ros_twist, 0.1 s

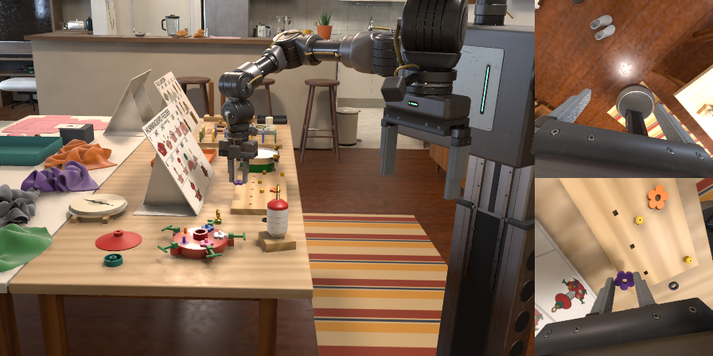R 353 -580 89, -1 -1 -100, -66 75 0, 32. L 544 295 369, 0 0 -100, 0 -100 0, 110. Base. Camera 1104 793 597, -50 -81 -31, -85 52 2

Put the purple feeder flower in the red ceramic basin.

right_twist: {linear: {x: 0.214, y: 0.174, z: -0.003}, angular: {x: -0.04, y: 0.02, z: -0.24}}
right_gripper: {position: 0.000}
left_twist: {linear: {x: 0.000, y: 0.000, z: 0.000}, angular: {x: 0.00, y: 0.00, z: 0.00}}
left_gripper: {position: 0.110}
cmd_vel: {linear: {x: 0.000, y: 0.000}, angular: {z: 0.00}}
